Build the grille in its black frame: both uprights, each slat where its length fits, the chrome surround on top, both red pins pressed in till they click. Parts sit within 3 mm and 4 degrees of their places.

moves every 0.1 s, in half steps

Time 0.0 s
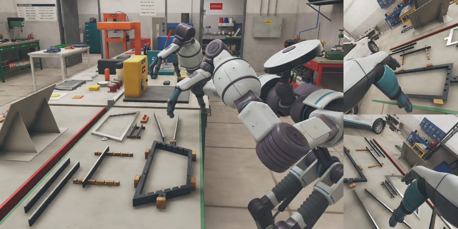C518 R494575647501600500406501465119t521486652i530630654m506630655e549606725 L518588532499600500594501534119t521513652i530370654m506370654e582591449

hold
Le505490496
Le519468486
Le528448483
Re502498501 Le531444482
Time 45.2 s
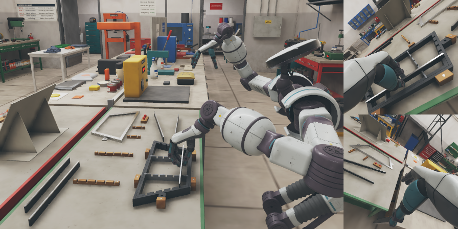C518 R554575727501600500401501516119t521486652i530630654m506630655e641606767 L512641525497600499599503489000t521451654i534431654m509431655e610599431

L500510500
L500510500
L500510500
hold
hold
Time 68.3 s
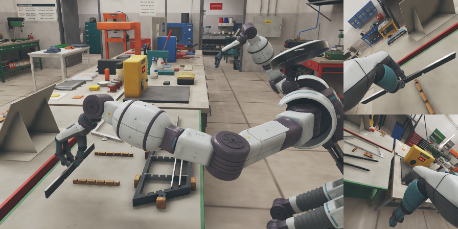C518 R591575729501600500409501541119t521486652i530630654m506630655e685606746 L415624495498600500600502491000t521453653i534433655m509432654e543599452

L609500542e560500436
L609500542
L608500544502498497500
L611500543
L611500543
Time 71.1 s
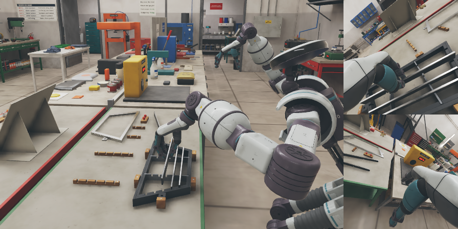C518 R591575730501600500409501541119t521486652i530630654m506630655e685606746 L498633527496600501600504494000t521453653i534433655m509432654e581596423

L504522498501498506500
L501514498501498503500
hold
hold
L500500500
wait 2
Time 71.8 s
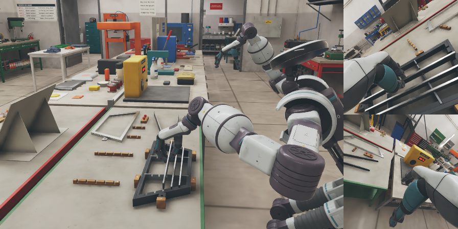C518 R591575729501600500409501541119t521486652i530630654m506630655e685606746 L498637527493600502600507495000t521453653i534433655m509432654e583596422

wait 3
L500502500
L500506500
L500510500
L500512500
L500512500
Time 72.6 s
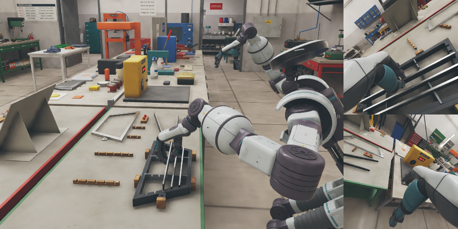C518 R591575729501600500409501541119t521486652i530630654m506630655e685606746 L498639527493600502600507495000t521453653i534433655m509432654e583596422

L500512500
L500512500
L500512500t501487496i498508497m500506497
L500500500
hold
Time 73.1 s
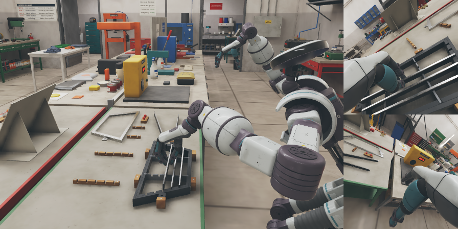C518 R591575730501600500409501541119t521486652i530630654m506630655e685606746 L498640527493600502600507495000t521453653i533433655m509432654e583596422

hold
hold
hold
hold
L500494500
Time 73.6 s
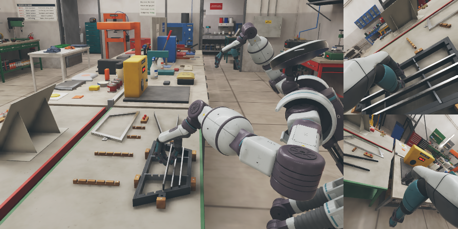C518 R591575729501600500409501541119t521486652i530630654m506630655e685606746 L498640527493600502600507495000t521453653i533433655m509432654e583596422

L500488500
L500484500
L500484500
hold
L500494500
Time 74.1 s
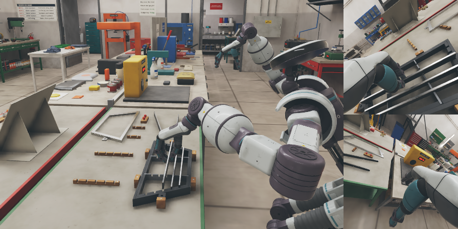C518 R591575729501600500409501541119t521486652i530630654m506630655e685606746 L498637527493600502600507495000t521453653i533433655m509432654e583596422

hold
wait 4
L500502500
L500506500501500498500
L500510500
L500512500
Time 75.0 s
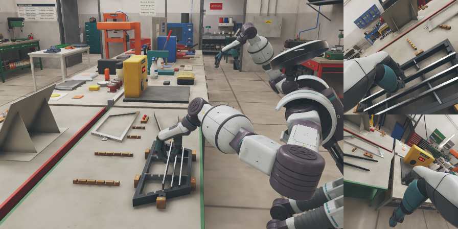C518 R591575729501600500409501541119t521486652i530630654m506630655e685606746 L498638527494600502600506495000t521453653i533433655m509432654e583596422

L500512500
L500512500
L500512500
L500512500
L500500500
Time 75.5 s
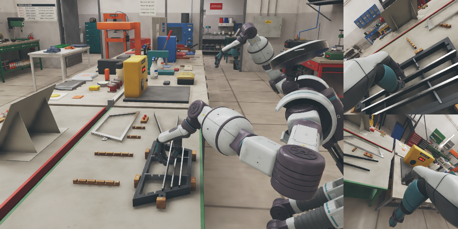C518 R591575729501600500409501541119t521486652i530630654m506630655e685606746 L498640527494600503600507495000t521453653i533433655m509432654e583596421

hold
hold
Lt503486496
hold
hold
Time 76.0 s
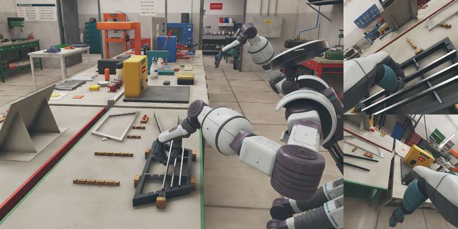C518 R591575729501600500409501541119t521486652i530630654m506630655e685606746 L498640527494600503600506495000t521453653i533433655m509432654e583596421

L500494500
L500488500
L500484500
L500486500
L500492500
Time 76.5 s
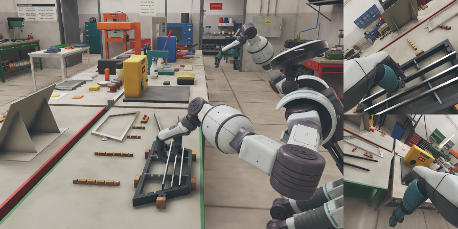C518 R591575729501600500409501541119t521486652i530630654m506630655e685606746 L498637527494600502600506495000t521453653i533433655m509432654e583596422

hold
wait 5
L500502500
L500506500
L500508500
L500510500
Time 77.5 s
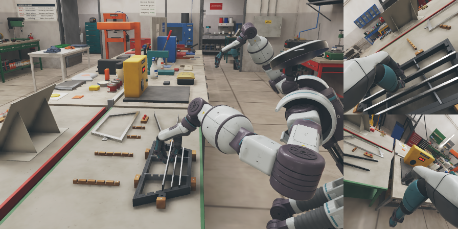C518 R591575729501600500409501541119t521486652i530630654m506630655e685606746 L498638527494600502600506495000t521453653i533433655m509432654e583596422

L500510500
L500512500498498499500
L502512501
L502512501
L500510500
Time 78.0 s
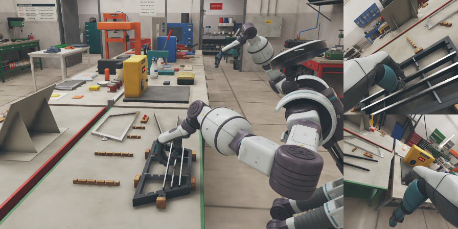C518 R591575729501600500409501541119t521486652i530630654m506630655e685606746 L498641527494600502600506496000t521453653i533433655m509432654e582596422

L500508500
L500506500
L500504500
hold
hold
L497502501t501493498i499504499m499503499
